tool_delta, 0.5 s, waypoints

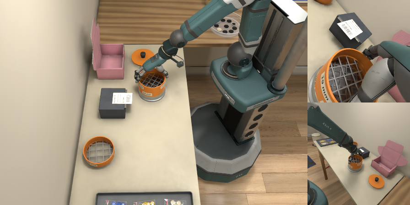R 2 1014 890, -1 100 0, -98 -1 -19, 96, tips 16 -22 117, 22 115 120, 4 112 123. Base. Camera 1904, 1 80 60, 100 -1 0

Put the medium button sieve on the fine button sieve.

R500500492501500500500t498488491i500512489m500515488 B500500500
